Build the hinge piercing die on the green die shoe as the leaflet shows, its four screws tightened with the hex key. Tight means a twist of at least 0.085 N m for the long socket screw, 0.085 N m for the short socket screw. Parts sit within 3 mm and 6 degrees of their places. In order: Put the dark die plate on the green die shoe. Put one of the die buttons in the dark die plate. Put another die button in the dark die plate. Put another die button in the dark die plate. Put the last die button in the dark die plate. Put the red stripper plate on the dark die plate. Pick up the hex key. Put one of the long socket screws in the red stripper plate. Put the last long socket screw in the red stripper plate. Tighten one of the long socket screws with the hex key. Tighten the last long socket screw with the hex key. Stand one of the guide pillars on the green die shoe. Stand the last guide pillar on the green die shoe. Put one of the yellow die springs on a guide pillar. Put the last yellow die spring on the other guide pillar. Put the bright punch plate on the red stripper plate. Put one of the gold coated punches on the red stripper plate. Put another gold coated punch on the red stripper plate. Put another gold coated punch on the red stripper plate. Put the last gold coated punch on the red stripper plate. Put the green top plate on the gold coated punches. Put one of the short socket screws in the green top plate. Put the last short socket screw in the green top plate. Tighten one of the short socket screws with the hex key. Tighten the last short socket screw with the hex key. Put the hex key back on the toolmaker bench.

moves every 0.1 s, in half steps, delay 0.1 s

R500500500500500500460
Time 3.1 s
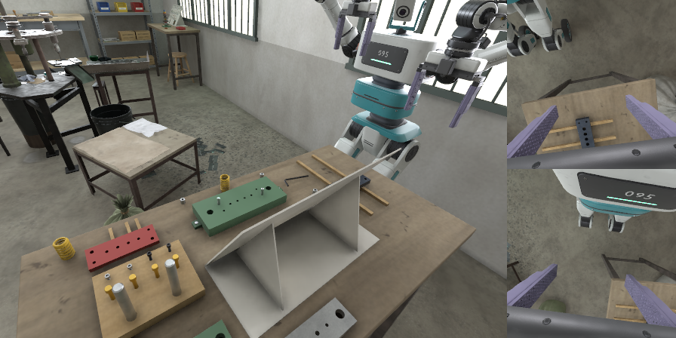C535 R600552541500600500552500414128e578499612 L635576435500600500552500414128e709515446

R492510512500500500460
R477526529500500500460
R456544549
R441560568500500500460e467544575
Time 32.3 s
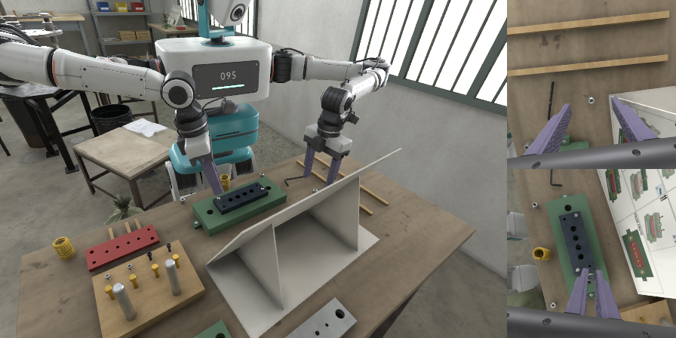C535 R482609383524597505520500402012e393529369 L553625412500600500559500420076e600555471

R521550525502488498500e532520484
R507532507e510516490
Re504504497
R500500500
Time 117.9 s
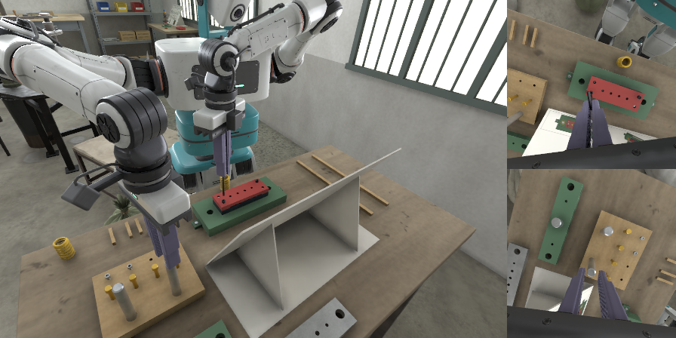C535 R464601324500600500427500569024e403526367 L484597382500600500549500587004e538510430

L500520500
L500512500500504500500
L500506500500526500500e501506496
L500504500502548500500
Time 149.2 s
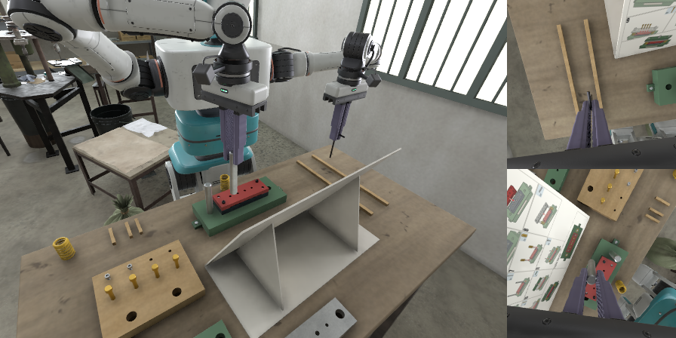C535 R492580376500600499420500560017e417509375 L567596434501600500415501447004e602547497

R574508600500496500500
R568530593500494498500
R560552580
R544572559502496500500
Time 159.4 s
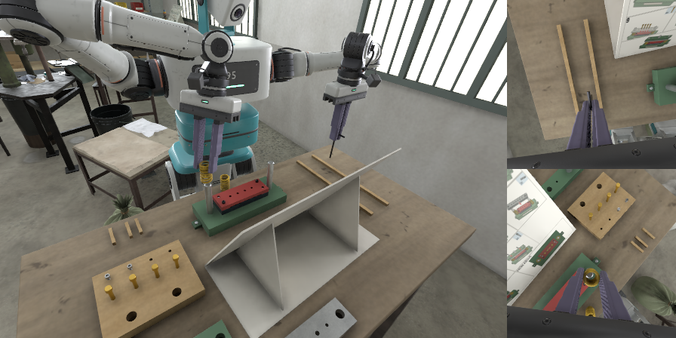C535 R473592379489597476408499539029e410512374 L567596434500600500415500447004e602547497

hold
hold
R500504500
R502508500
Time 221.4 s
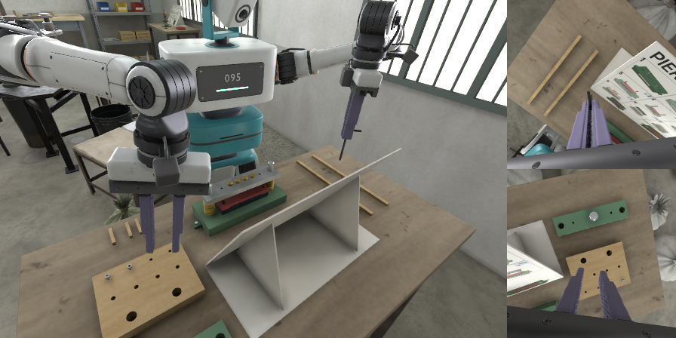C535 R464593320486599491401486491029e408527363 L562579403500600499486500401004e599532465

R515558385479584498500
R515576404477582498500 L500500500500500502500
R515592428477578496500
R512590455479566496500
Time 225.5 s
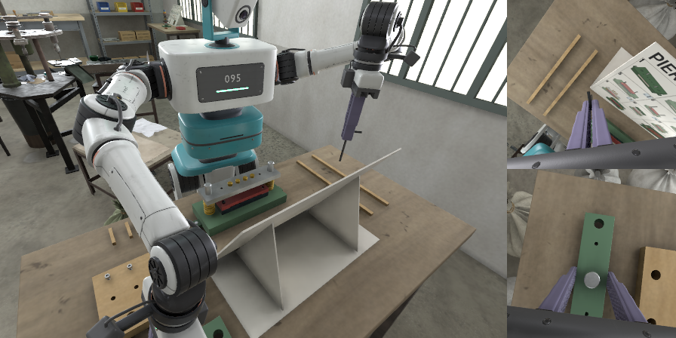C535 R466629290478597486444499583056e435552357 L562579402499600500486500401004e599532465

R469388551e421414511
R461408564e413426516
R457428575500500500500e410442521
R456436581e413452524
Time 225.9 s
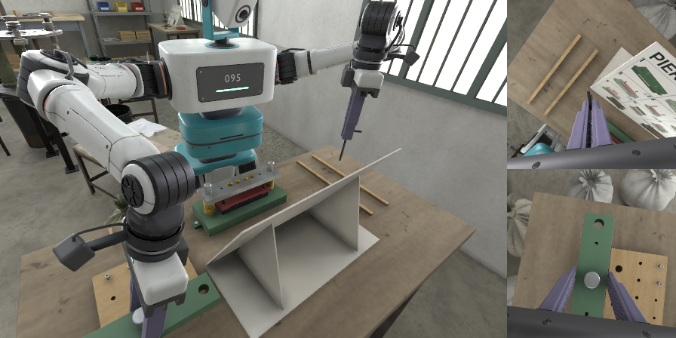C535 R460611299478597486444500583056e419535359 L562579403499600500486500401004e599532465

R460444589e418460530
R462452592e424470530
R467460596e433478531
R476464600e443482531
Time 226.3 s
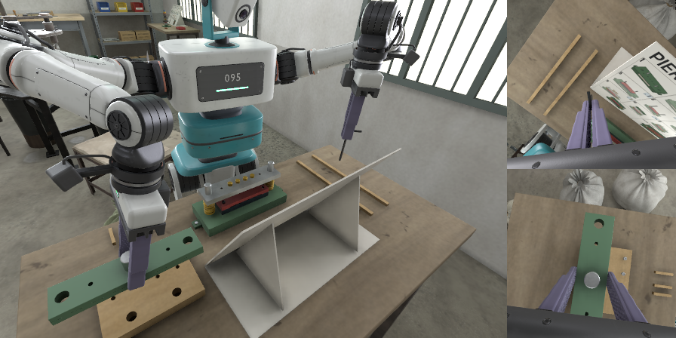C535 R449601320479597485444500583056e400527365 L562579403499600500486500401004e599532465

R491468603e458484526
R507472604e477484519
R527478601e504478509
R546482595e529472501
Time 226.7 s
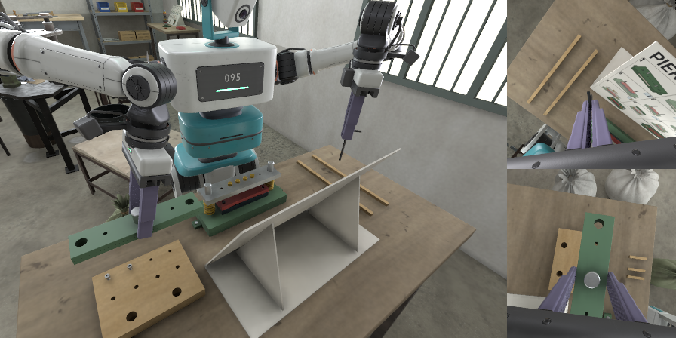C535 R447597342479597485445501583056e389525370 L562579403500600500486500401004e599532465

R565484586e554468494
R576486579e572466493
R583488572e584466494
R586488569e593468497
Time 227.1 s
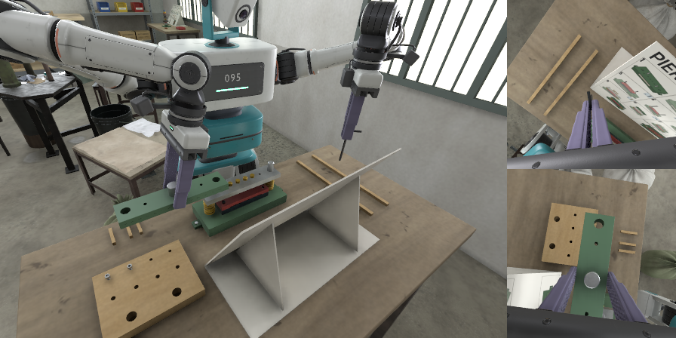C535 R461596360478597485445500583056e399519370 L562579403500600500486500401004e599532465

R588486567e596472500
R588488567e597476506
R586488569e598478514
R581488574e595482521
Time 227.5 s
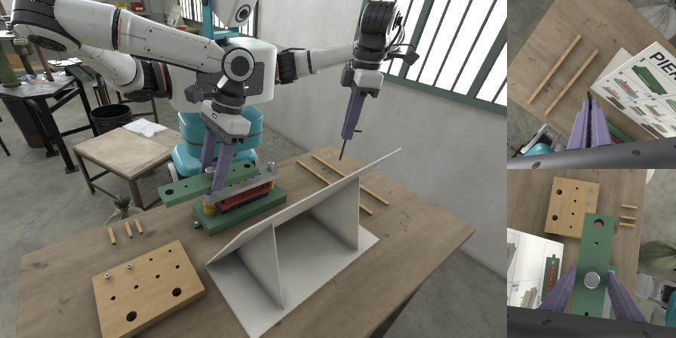C535 R479596375478596485445500583056e420513369 L562579403500600500486500401004e599532465

R570490579e586484525
R557496577e574488525
R537508556e554496518
R518518531e533498514
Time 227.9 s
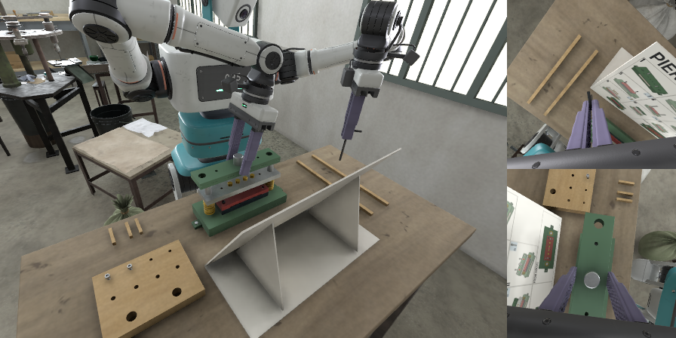C535 R493597391478597485444500583056e439510374 L563579403500600500486500401004e599532465

R504512511e514496510
R501496504e505496505
Re501496504
hold
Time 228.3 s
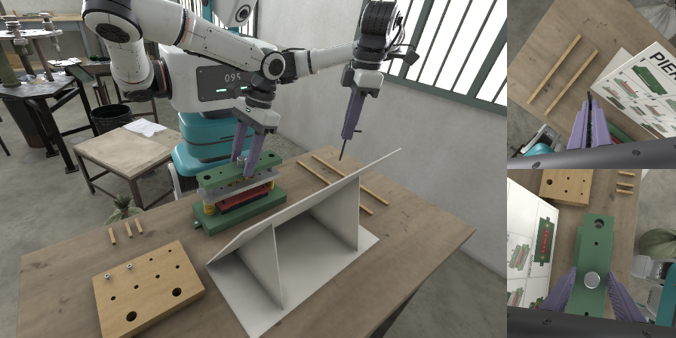C535 R494600393479597486444500583056e443510376 L562579403499600500486500401004e599532465

hold
R502494502e503496507
R503500504e506494509
R501508504e510492510
R500512502e512492512
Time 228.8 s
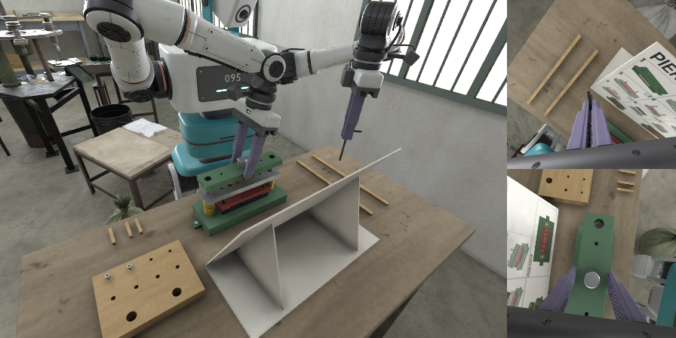C535 R494602393479597486444500583056e443509376 L563579403499600500486500401004e599532465

R500506502e507496507
R500494502500502500500e503498504
Re501496504
hold
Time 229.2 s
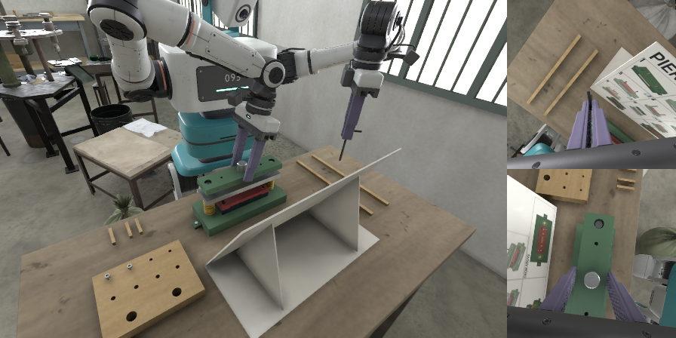C535 R494604393478597486445500584056e445509377 L562579403500600500486500401004e599532465

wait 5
R500496502e503496507
R500506502e508494509
R500512502e512494510
R500512502e512496510
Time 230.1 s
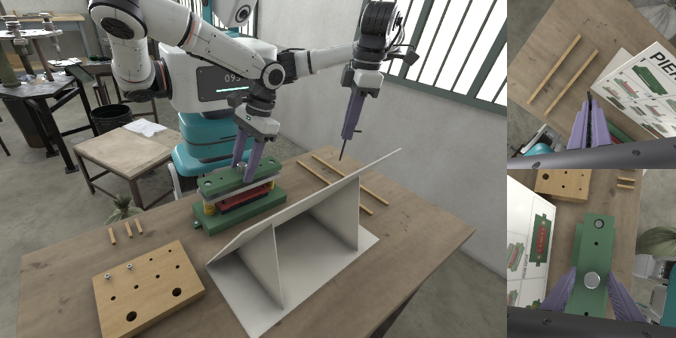C535 R494606393478597486445500584056e445508378 L563579403500600500486500401004e599532465

R500506502e508496509
Re503496506
R500492502
hold
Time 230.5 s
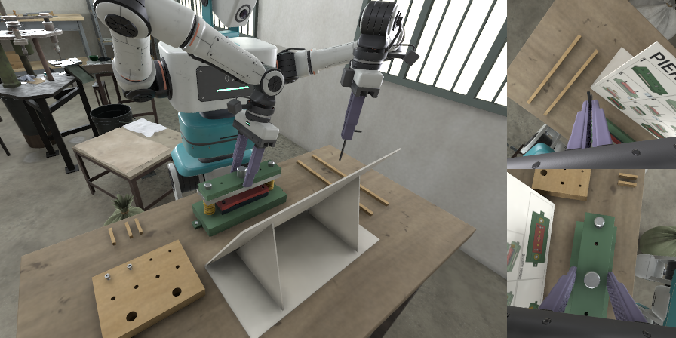C535 R494609393478597486445500584056e447508379 L562579403500600500486500401004e599532465

R500502500500500500520
hold
hold
hold
hold
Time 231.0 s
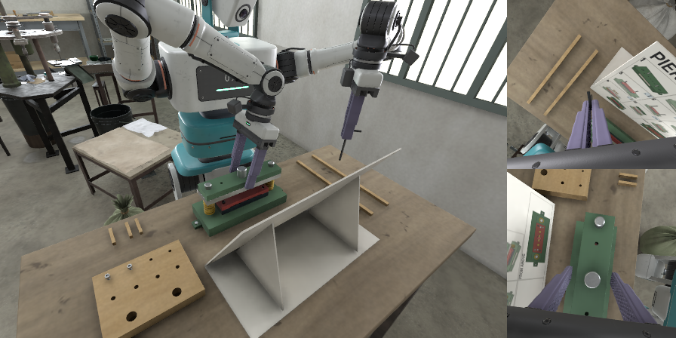C535 R494609393478597486445500584073e447508379 L562579403500600500486500401004e600532466

R498500502
R498496502
R500476502
R500450500500498500500
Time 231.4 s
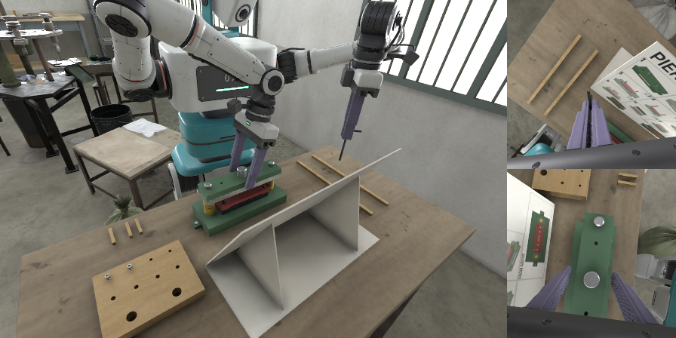C535 R494608394478597486445500583076e447508379 L562579403500600500486500401004e600532465

R498432498502488502500
R493430493507474503500
R473442475513450504500
R450460452519426505500
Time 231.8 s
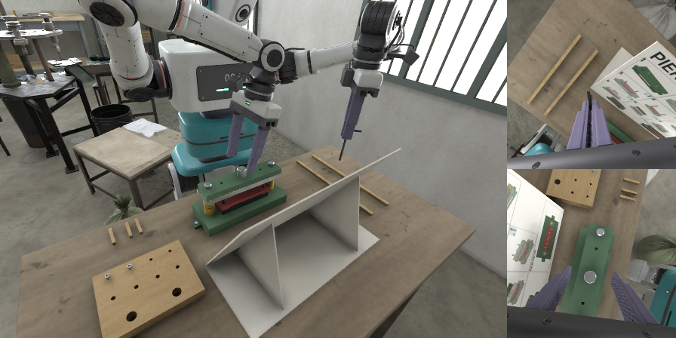C535 R493594392479597486433497574076e441504380 L563579403499600500486499401004e599532465

R431490434521410504500
R423516425523400506500
R421530425521396506500
R423536425519398505500e392568475
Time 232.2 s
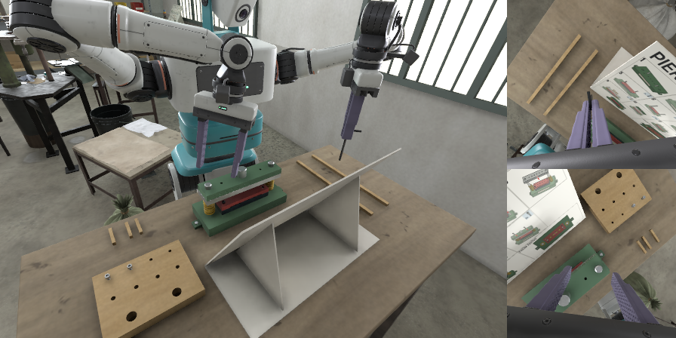C535 R478593378485598490402486513076e418513369 L562579403499600499486499401004e600532466

R426538428517400503500
R428538430514402501500
R430538432512402500500
R431538434512404500500
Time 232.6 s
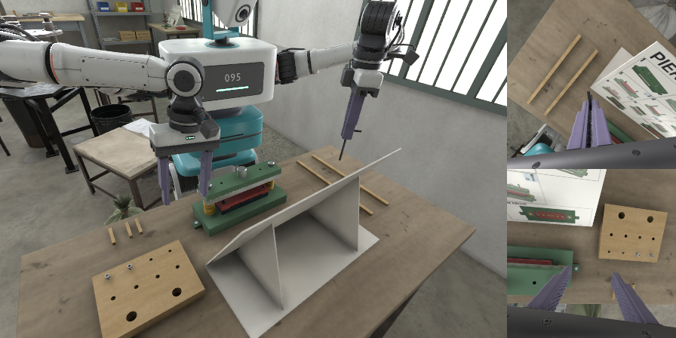C535 R461602362491599494420489441076e395529366 L562579403499600500486499401004e600532466

R433538435510406500500
R433538435508406499500
R433540435507406497500
R435546437507406497500
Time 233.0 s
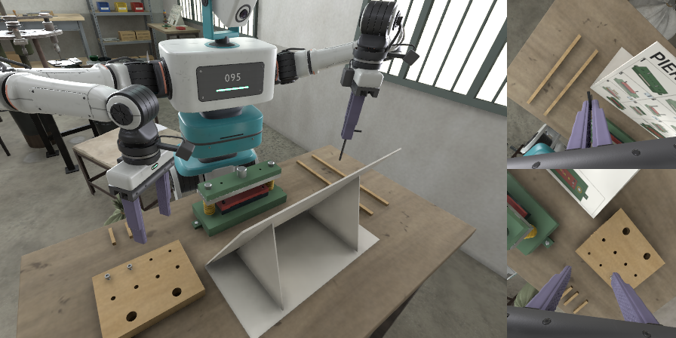C535 R448609349495600496470495405076e379542370 L562579403499600500486499401004e600532466

R443554444506408497500
R462552462504426497500
R482542481502448498500
R495524493500472498500
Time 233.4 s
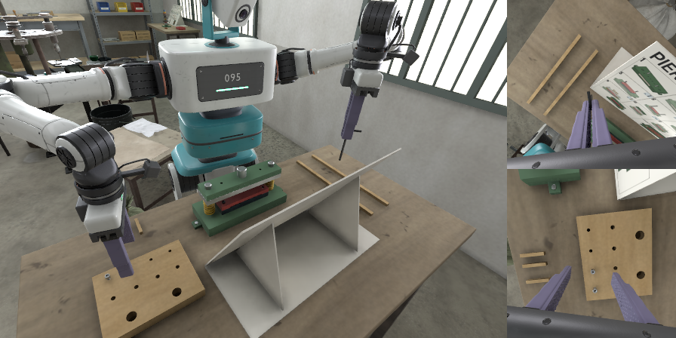C535 R436621337499600500537500407076e371549374 L562579403500600500486500401004e599532466

hold
hold
hold
hold
hold
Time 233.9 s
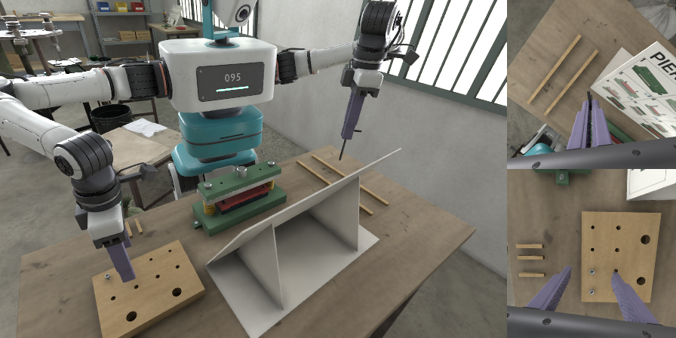C535 R436623337500600500544500410076e371550375 L562579403500600500486500401004e599532465

R502500500
hold
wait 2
R500518500500500500460
R502534500500500500460
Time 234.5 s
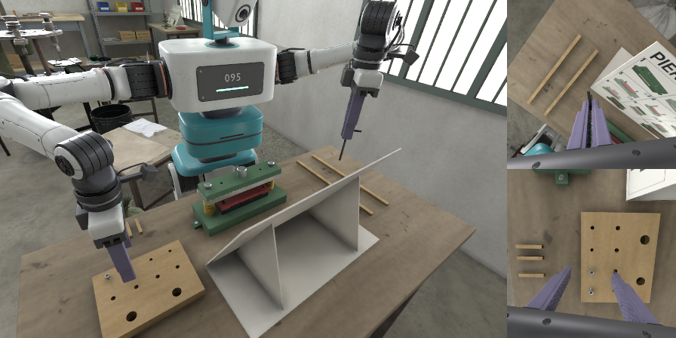C535 R436623337500600500544500410076e371550374 L562579403500600500486500401004e599532465

R500528500500500500460
hold
R500500500500500500460
R500498500500500500472
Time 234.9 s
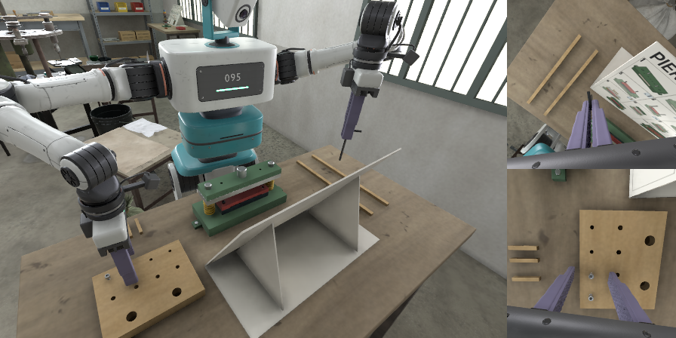C535 R436628337500600500544500410053e371552374 L562579403500600500486500401004e599532465

hold
hold
hold
hold
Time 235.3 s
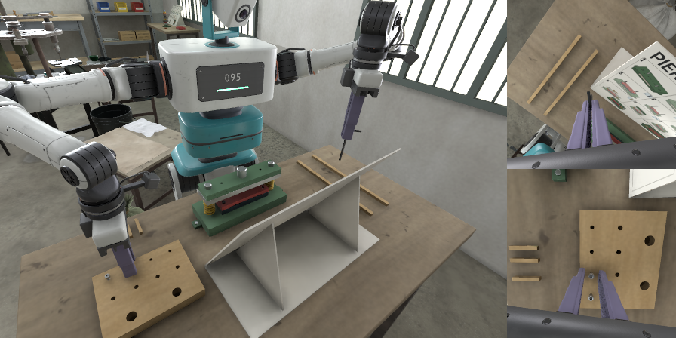C535 R436628337500600500544500410025e371551374 L562579403500600500486500401004e599532465

hold
hold
hold
R500502500
hold
hold
hold
R500500500500500500475
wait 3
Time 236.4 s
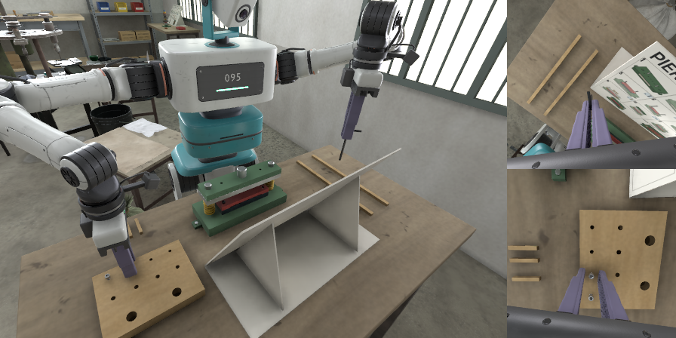C535 R436628337500600500544500410025e371552374 L562579403500600500486500401004e599532465

hold
hold
R500486500
R500464500500498500500
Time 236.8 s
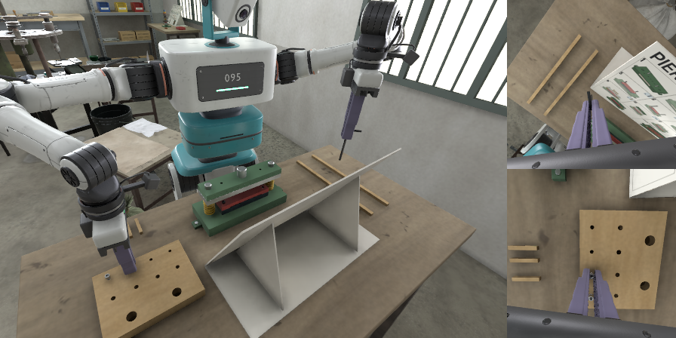C535 R436628337500600500544500410009e371552374 L562579403500600500486500401004e599532465

R505442505500478500500
R515428517500442500500
R531426533500414502500e511474494
R546434548500402502500e520470488
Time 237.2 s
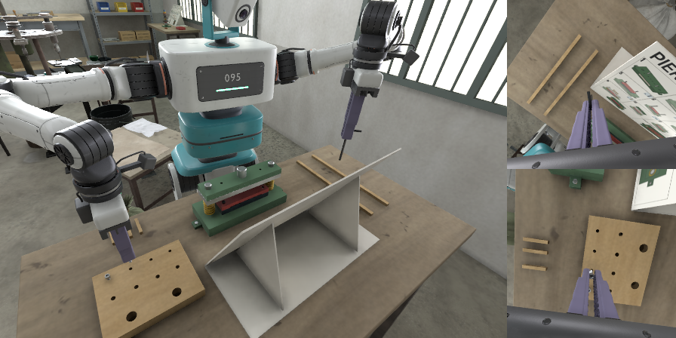C535 R437619337500600500555499417009e371549375 L562579403500600500486500401004e599532465

R558444558502396502500e527472483
R563454566502396500500e535476479
R566462569502396500500e540476476
R566468571502396500500e548476475
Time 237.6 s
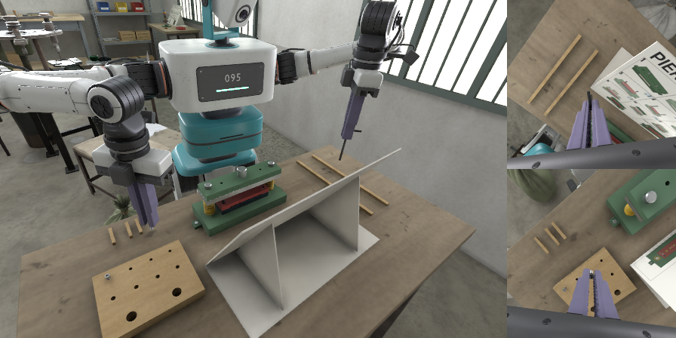C535 R449604350500600499599500487009e377543371 L562579403500600500486500401004e599532465

R568470571502396500500e556476473
R568472571500396500500e562476474
R568474573500396500500e569476475
R568476573502398500500e575476478
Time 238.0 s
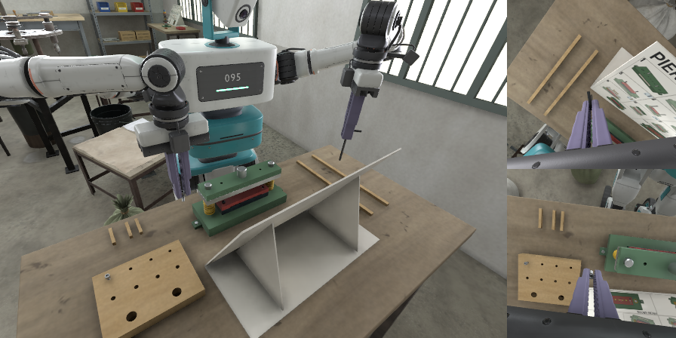C535 R464597366500600499579501562009e389537365 L562579403500600500486500401004e599532465

R566484569502402500500
R563498564502406500500
R548516548502424500500
R525530526502448498500
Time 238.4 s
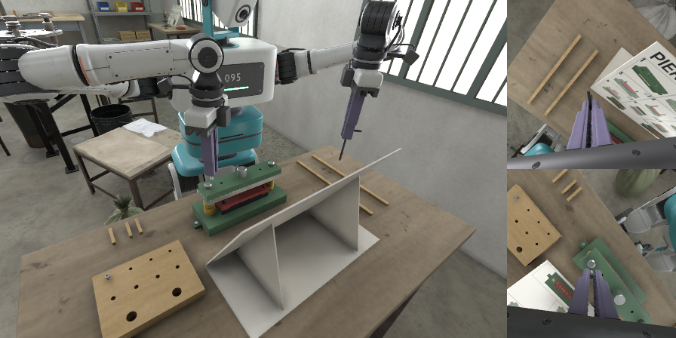C535 R478594382499600500515501599009e407534361 L562579403500600500486500401004e599532465

R508528511502472498500
Re500502500
R500504500500498500500
hold
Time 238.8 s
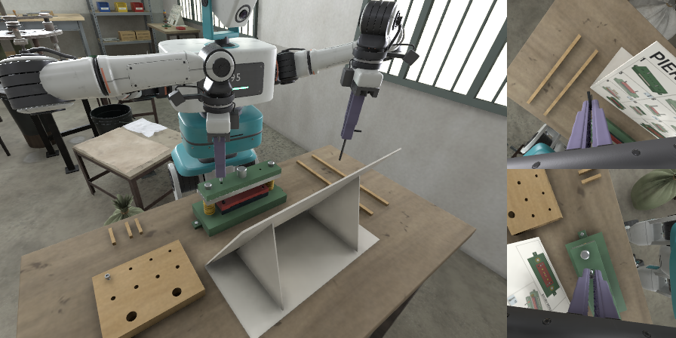C535 R481599385500600500489500599009e411537359 L562579403500600500486500401004e599532465

hold
R500504498
R500510498
R500514500
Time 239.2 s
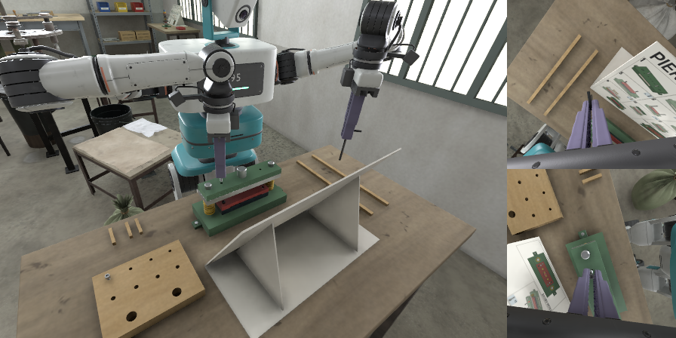C535 R482599385500600500489500599009e411537359 L562579403500600500486500401004e599532465

R500514500
R500508500
hold
hold
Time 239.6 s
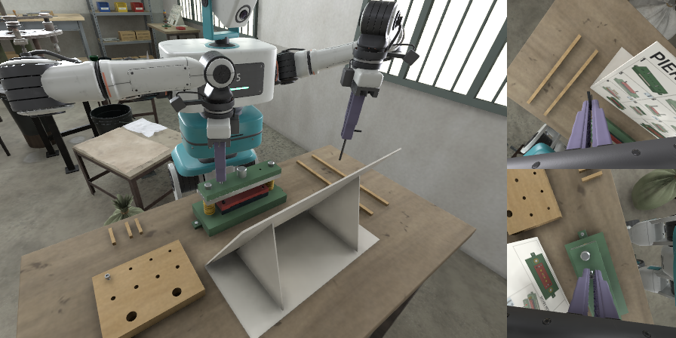C535 R482602385500600500489500599009e411538359 L562579403500600500486500401004e599532465

R500508500
R500516500
R500518500
R500516500500508500500
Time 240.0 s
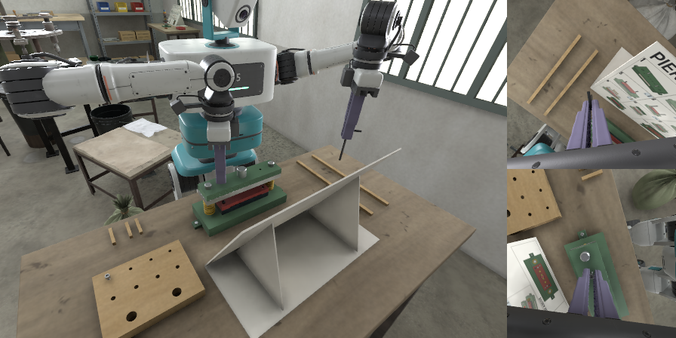C535 R482604385500600500489500599009e411539359 L562579403500600500486500401004e599532465

R500510500500548500500
R500504500500592500500e499484504
R500504500500614500500
R500502500500618500500
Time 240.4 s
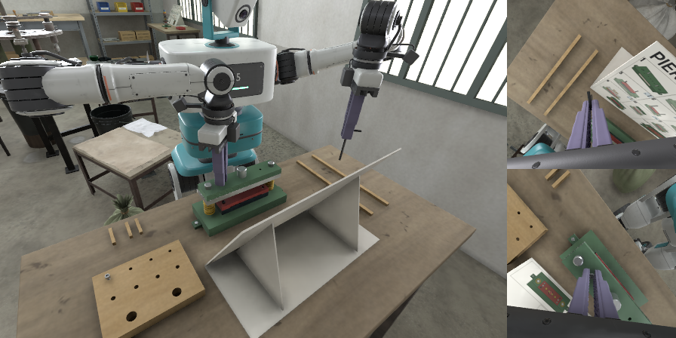C535 R482606385500600500535500594009e411538359 L562579403500600500486500401004e599532465

R500502500500618500500e499480506
R500504500500618500500
R500504500500618500500
R500504500500618500500e497478507
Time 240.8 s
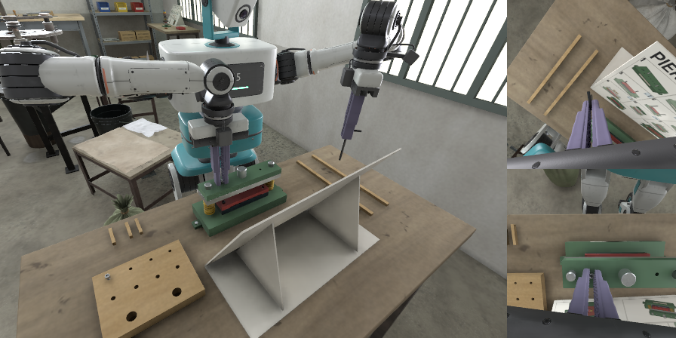C535 R482606385500600500595500532009e411534360 L562579403500600500486500401004e599532465

R500504500500618500500
R500504500500616500500
R500504500500616500500e498476509
R500502500500618500500
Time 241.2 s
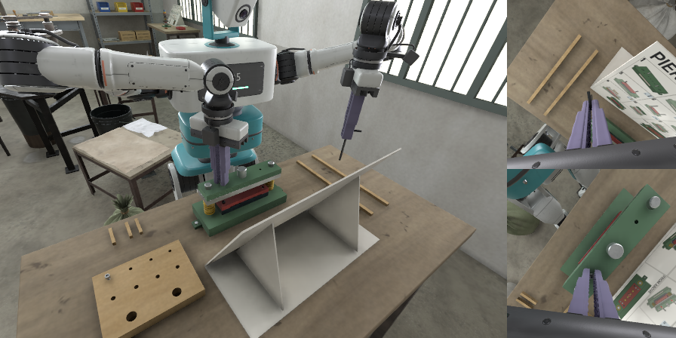C535 R482606385500600500585500447009e411530361 L562579403500600500486500401004e599532465

R500502500500618500500
R500504500500618500500e502476510
R500504500500616500500
R500504500500616500500e503472514
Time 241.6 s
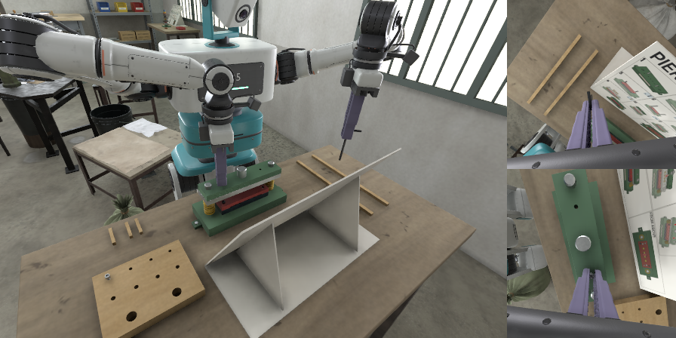C535 R482606385500600500512500401009e411524364 L562579403500600500486500401004e599532465

R500504500500618500500
R500502500500618500500
R500502500500616500500e505470515
R500504500500616500500
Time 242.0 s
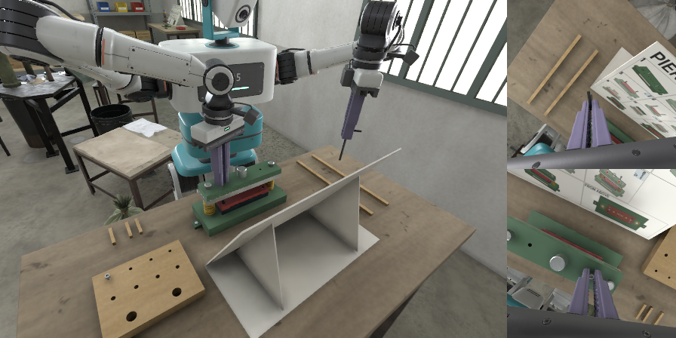C535 R482606385500600500439500421009e411519367 L562579403500600500486500401004e599532465

R500504500500618500500
R500504500500618500500e508468521
R500502500500616500500
R500502500500616500500
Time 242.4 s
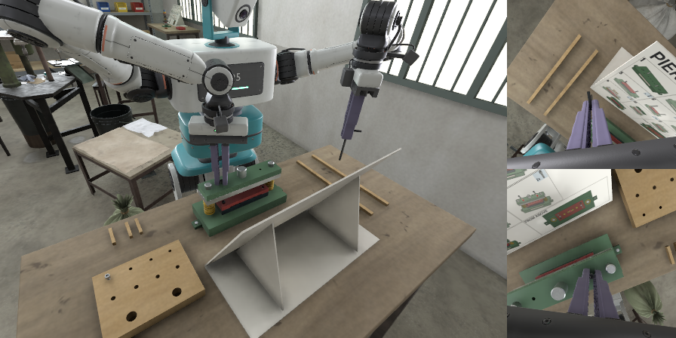C535 R482606385500600500400500508009e413512371 L562579403500600500486500401004e599532465

R500502500500618500500e513464528
R500502500500610500500
R500502498500568500500
R500502498500524500500
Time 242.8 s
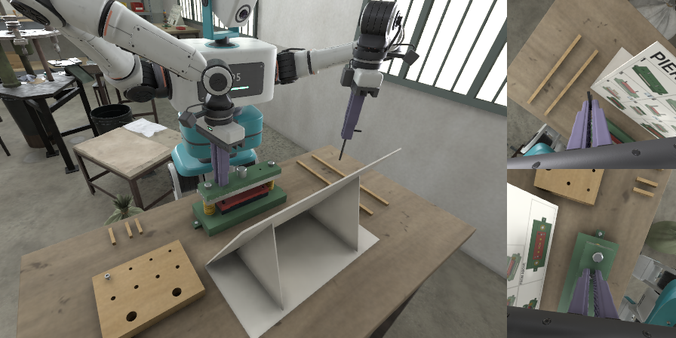C535 R482606385500600500433500574009e415505376 L562579403500600500486500401004e599532465

hold
hold
R500502498500498500516
hold
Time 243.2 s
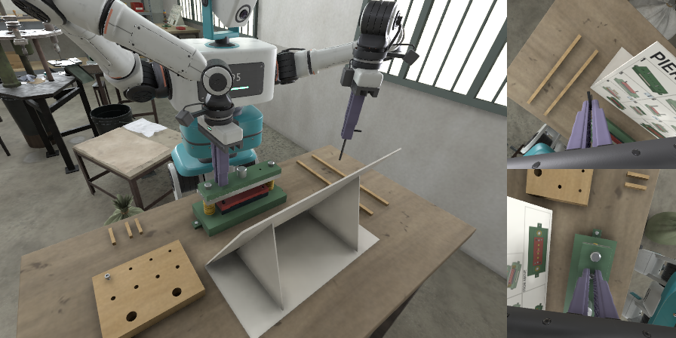C535 R482606385500600500442500581009e415504377 L562579403500600500486500401004e599532465

hold
R500502500
R500496500500498500500
R498478500500492500500
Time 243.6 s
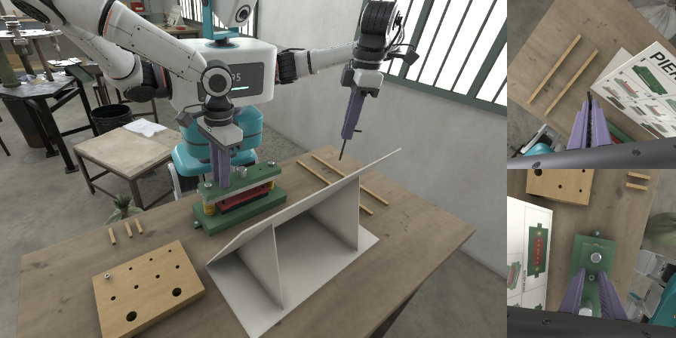C535 R481606385500600500441500581025e415504377 L562579403500600500486500401004e599532465

R495460495500480500500
R478462478500458500500
R457478457500436500500
R440502440500418500500
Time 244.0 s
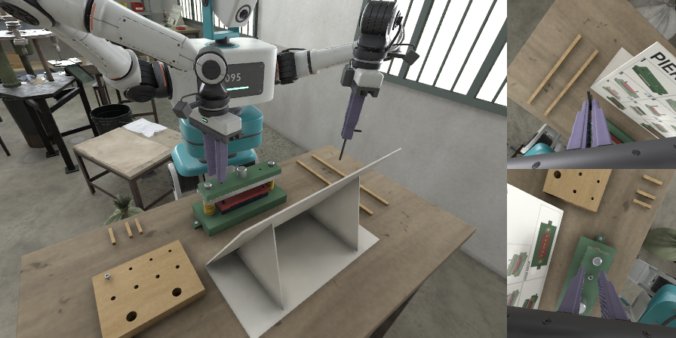C535 R478599382500600500424500565025e409505377 L563579403499600499486499401004e599532465

R430520432500404500500e419560482
R426530428500398500500e423562490
R428532428498396500500e425576490
R428534428498396500500e428584493
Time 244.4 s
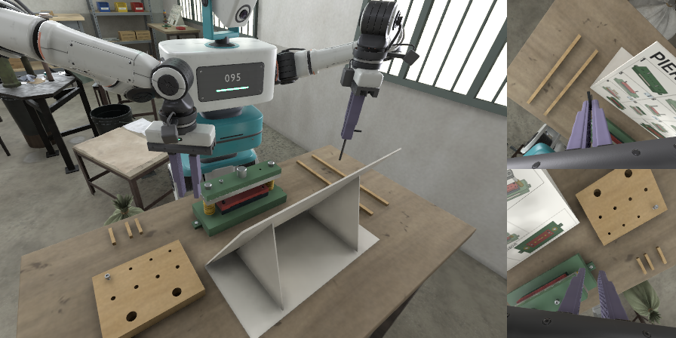C535 R465602369501600501400500508025e392518373 L562579403499600500486499401004e599532465

R425534426498398500500e435586500
R428534428498400500500e442584507
R430532430498400500500e454566513
R430532432498400500500e463544517
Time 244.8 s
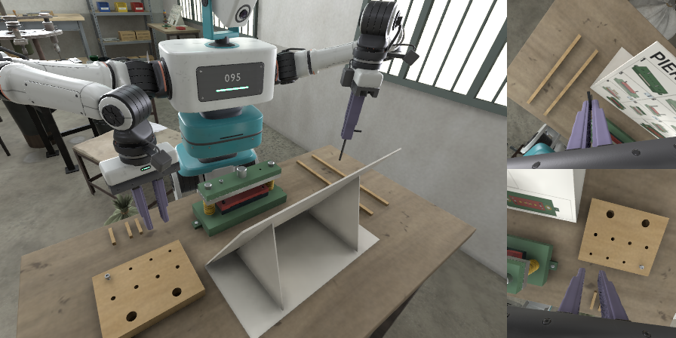C535 R447611351501600501429501430025e377537373 L562579403500600500486500401004e599532466

R430532432498402500500e472530515
R431534434498404500500e476526515
R435534437498408500500e484518511
R453534454498424500500e491514506
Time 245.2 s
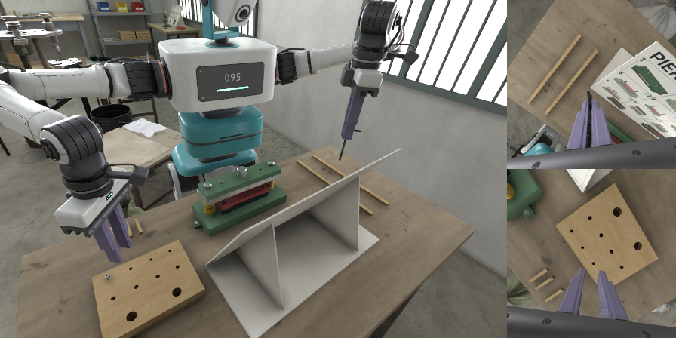C535 R432618336501600501494501400025e369545377 L562579403500600500486499401004e599532465

R474532472498446500500
R490520488498470500500
R497508496
hold
